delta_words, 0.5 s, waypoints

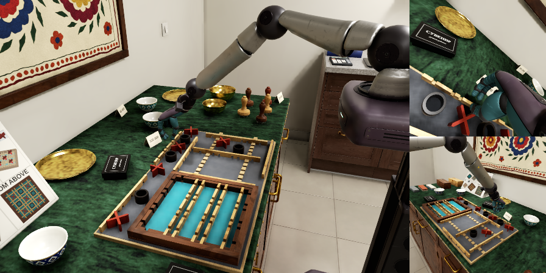R -147 567 1109, 0 100 0, -95 0 31, 13, tips 15 33 124, 24 62 125, 6 61 125, -10 40 66, -22 39 59. Base. Camera 643, 0 46 89, 100 1 0

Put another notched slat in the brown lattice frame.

R left 2 down 12 away 11 tipaway 0 open 1t499500500i500500500m500500500r500500500l501500499 B500500500
